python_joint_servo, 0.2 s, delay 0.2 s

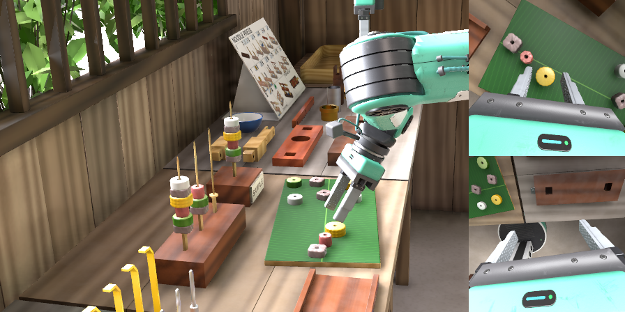R joints 104 73 -87 118 -79 102 -134, 471 -381 309, 0 0 -100, 0 -100 0, 110. L joints 91 22 -116 117 51 -82 -57, 526 78 65, 47 16 -87, 32 -95 0, 51. Torso joints 602. Camera 476 1330 608, 18 -93 -32, -98 -17 -6
right.servo_j([1.810, 1.269, -1.515, 2.051, -1.375, 1.789, -2.336])
right.gripper.move(0.110)
left.servo_j([1.583, 0.384, -2.032, 2.040, 0.891, -1.423, -0.992])
left.gripper.move(0.051)
torso.move(0.602)

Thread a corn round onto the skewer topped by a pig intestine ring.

left.servo_j([1.548, 0.377, -2.051, 2.013, 0.852, -1.405, -0.985])
